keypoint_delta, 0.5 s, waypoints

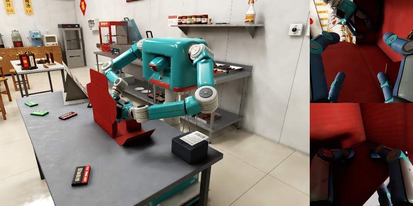R -321 503 1177, -46 69 -56, -88 -28 38, 36, tips 0 -25 124, 25 0 124, 0 25 124, -26 0 123. L -184 428 1023, -59 25 77, 65 71 27, 87, tips 0 50 123, 50 0 123, 0 -50 123, -51 0 123. Base. Camera 547, 0 35 94, 100 1 0

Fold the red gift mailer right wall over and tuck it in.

R498503498496498501504500498t500500499i501500499m500500499r504500501 L498502497502504501497498498t500504499i500500500m500500500r485500498
